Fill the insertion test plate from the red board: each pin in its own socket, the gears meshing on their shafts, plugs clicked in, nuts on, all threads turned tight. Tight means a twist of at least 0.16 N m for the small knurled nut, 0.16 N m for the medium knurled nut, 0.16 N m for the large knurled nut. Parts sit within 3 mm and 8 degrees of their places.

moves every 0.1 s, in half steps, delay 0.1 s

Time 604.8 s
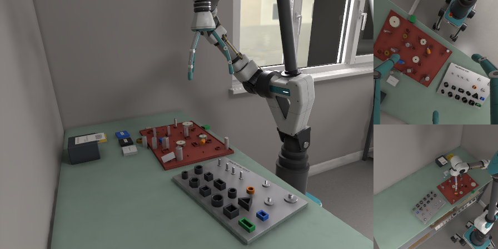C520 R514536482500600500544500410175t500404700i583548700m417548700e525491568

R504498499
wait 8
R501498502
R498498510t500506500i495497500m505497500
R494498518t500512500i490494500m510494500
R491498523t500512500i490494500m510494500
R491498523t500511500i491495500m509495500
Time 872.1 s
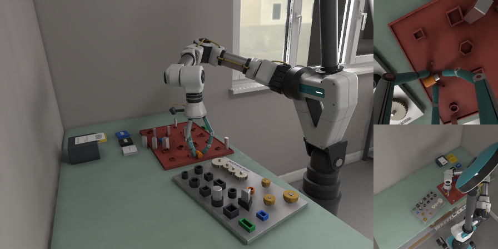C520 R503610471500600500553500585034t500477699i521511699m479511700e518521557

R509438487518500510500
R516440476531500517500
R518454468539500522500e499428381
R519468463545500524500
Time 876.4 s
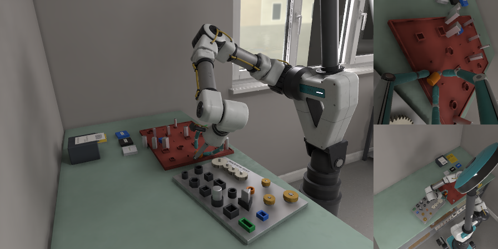C520 R505609467467571562559464572034t500477699i520512699m480512700e520509496

R503500500t500504500i496498500m505497500
R503500500t500506500i496498500m505497500
Ri496498500m505497500
Rt500499500i496498500m500499499
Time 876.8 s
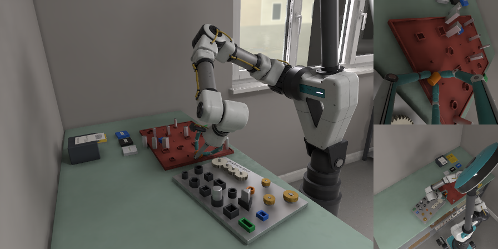C520 R505610467467571562559464572023t500482700i515509699m485509700e520509496

Rt500503499i498498499m504496498
Rt500508497i493496497m510493496
hold
hold
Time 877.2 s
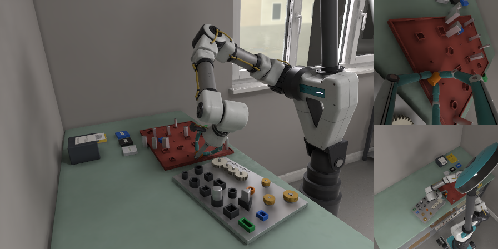C520 R505610467467571563559464572020t500483699i514508699m486509700e520509496

Rm508492497
hold
hold
hold
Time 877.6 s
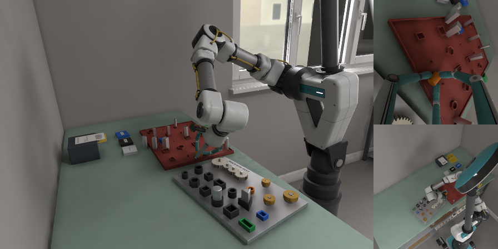C520 R505610467467571563559464572020t500484699i513508699m486510700e520509496

R503474497t500510497i489494496m512489495
R505448491498498496500t500511497m513489495
R514426475493494483500m514488494e510468528
R524422455488488465500i492496497e506474532
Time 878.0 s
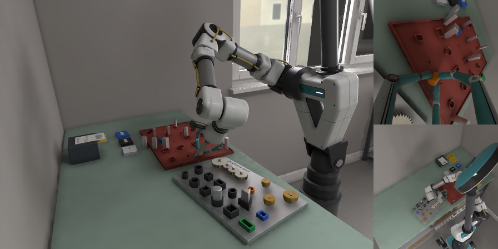C520 R505606467468571562559464572018t500484699i511507698m486509700e521508496

R532438434483484453500m513488495
R535460424480480444500
R538478421477478442500
R539488420474476442500
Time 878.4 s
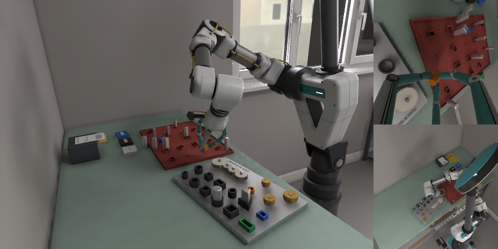C520 R511598455484584551540458582018t500484699i511507698m486509700e520506502

R539492420471474442500
R539494417470474444500m513487494
R539496417466472445500
R539496417464472447500
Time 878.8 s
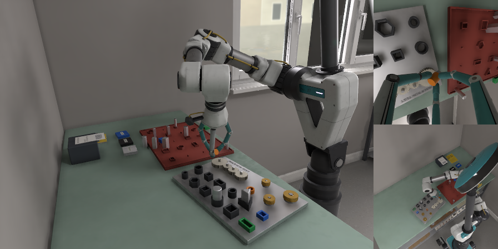C520 R518597443502592539518462591018t500484699i511507698m486509700e517512503

R539498420463472448500
R538498421462472450500e476568497
R539498420460472451500i493496498m513487494e478570494
R539498420458474451500e480572493
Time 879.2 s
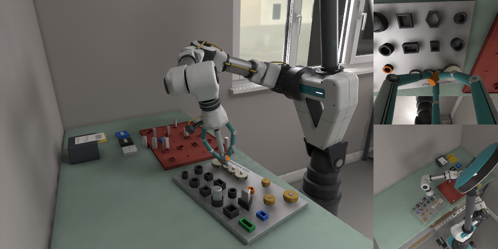C520 R525598429524595522495479598018t500484699i511507698m486509700e512522503

R541500418455474454500
R539502420454474456500
R538502421454476459500
R537504426455478463500
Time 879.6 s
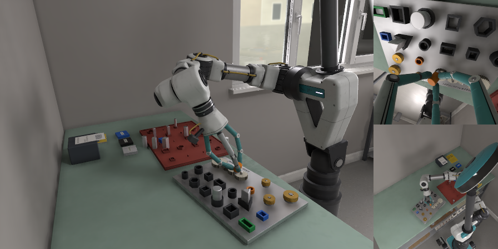C520 R532597416545589505479505598018t500484699i511507698m486509700e510533501

R529512440463482470500i494496498m513486494
R523520456472488478500
R514518475
hold
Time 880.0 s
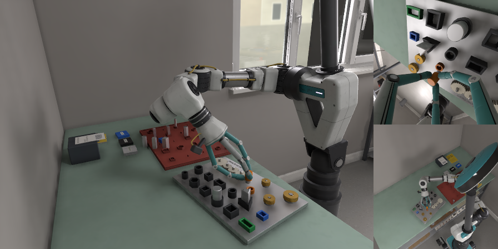C520 R537599406559581494472527592018t500484699i511507698m486508700e508545499

Ri495497498
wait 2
R503500500
R503502500
R501502499501500499500i496497499
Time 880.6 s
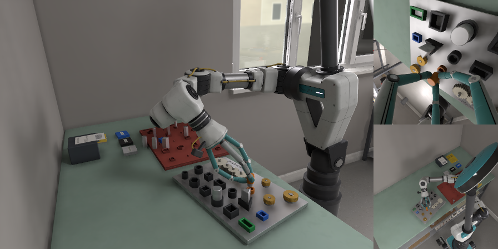C520 R537600405560580492472530591018t500484699i511507698m486508700e508547499

R501504499503500497500
R501504499503500494500
R501506499
R501506499501500496500
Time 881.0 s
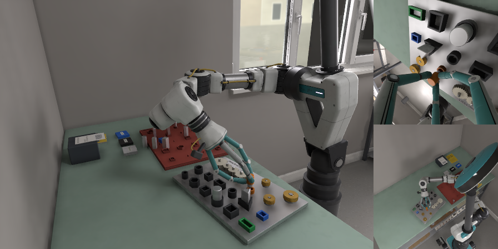C520 R537601405561579493473530592018t500484699i511507699m486508700e508549498

R503508497
R503510497
R504512498
R503512500
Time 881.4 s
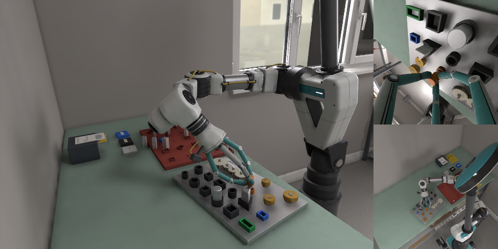C520 R537602405563578493473530592018t500484699i511507699m486508700e508550498

R503510500
R501506499501500501500
Rt499510497i498498499m512488495
Rt499512497i497497499m514487494
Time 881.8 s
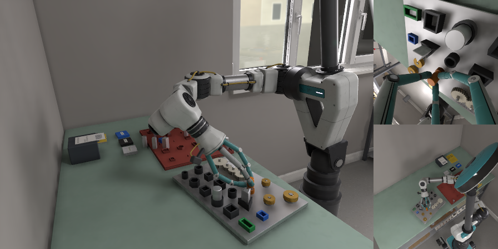C520 R537604405563578493473530592017t500483699i510506699m485508700e508550498

hold
hold
R506498500502500515500t499511496i498498499m513488494
R508496500503500530500
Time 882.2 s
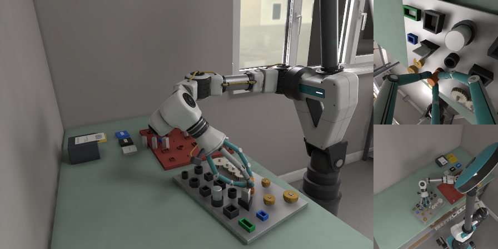C520 R537604405562578494473529592017t500483700i510506698m485508700e508550497

R511492499504500544500
R513492498504500549500t499510497i499499499m512489495
R513492498504500552500t499510497
R513494498504500552500t499510497e519416488
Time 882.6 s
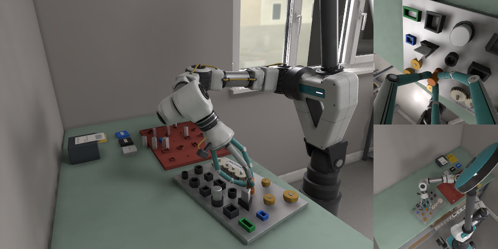C520 R538603405545589496468521592017t500483699i510505698m485508700e509539497

R513494498504500552500i494497498m512491496e523416483
R513494498504500552500m512491495e528416477
R513496498504500552500i498499499m512490495e531422474
R513496498504500549500e535426467
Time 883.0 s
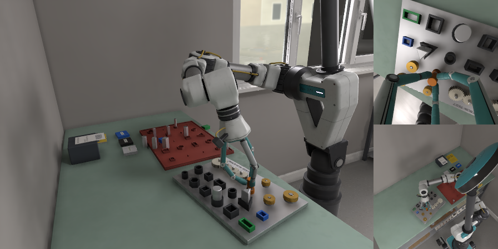C520 R538603405522597498464510593015t500484699i508504697m485508700e512529495

R510498498503500535500e527448476
hold
hold
hold
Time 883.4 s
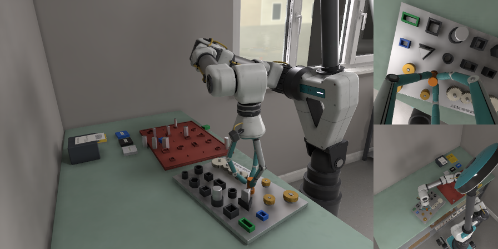C520 R538603405502600500463501593016t500484699i508504697m485509700e517519491

hold
Rt499512497i495497498m517487493
Rt499521493i482490492m527480487
R501502499t499530488i472483484m537474479
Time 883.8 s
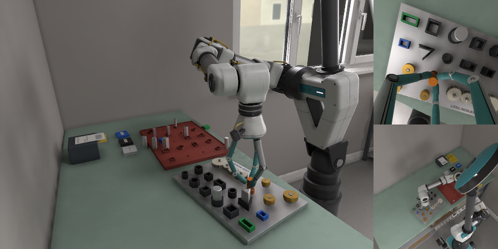C520 R538603405501600500463500593015t500484699i507504697m485509700e517519491

R503504500t499530488m538473479
R503508500t499529488i474485486
R501512499t499529488i475485486m538473478
R500514500t499529488
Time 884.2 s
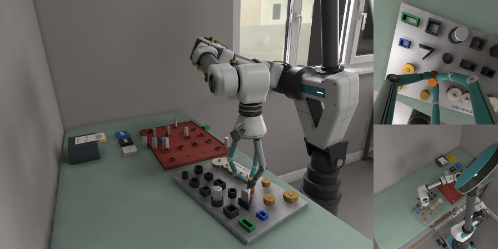C520 R538603405501600500463500593012t500485698i505503696m486508699e517519491

R500516500t499529488m537474479
R500518500
R500520500
R499522499501500501500t499528488i476486487
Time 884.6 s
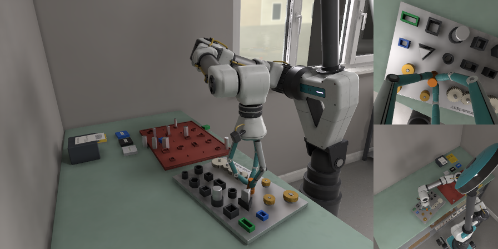C520 R538604405501600500463501593012t500486698i505503695m486508699e517520491

R499524499
R501518499t499528489
R503514500
R503508500i474484486m538477481
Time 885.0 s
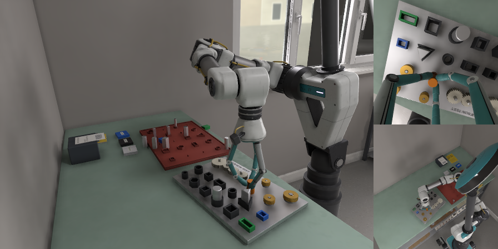C520 R538605405500600500463500593012t500486698i505504695m486509699e517520490

R503504500
R503500500
hold
hold
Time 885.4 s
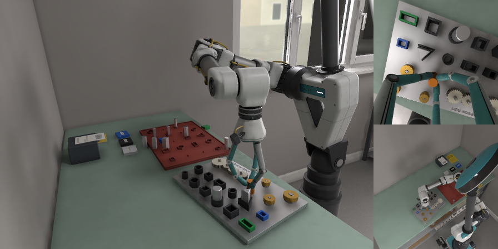C520 R538605405500600500463500593012t500486698i505504696m486509699e517520490

R503498500
R503496500
R503494500
hold
hold
